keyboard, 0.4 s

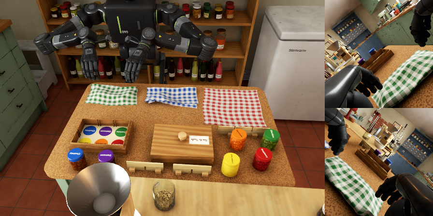R -345 669 1015, 8 91 -40, 18 -41 -90, 44, tips 15 19 124, 21 77 125, 4 79 125, -12 77 122, -28 80 109. L -171 670 995, -16 91 -38, 36 41 84, 43, tips 15 -19 124, 21 -77 125, 4 -78 125, -13 -78 122, -27 -80 109. Base. Camera 1590, -2 66 75, 100 3 0

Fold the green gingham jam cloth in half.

R> d3 f16 s2 k5 q1 l1 x9 thumb 0 1 0 index 0 -3 0 middle 0 -3 0 ring 0 -2 0 little 0 -3 0 L> a6 f16 s7 k4 e1 j2 x6 thumb -1 3 1 index 0 1 1 middle 0 2 1 ring 0 3 0 little 0 2 0
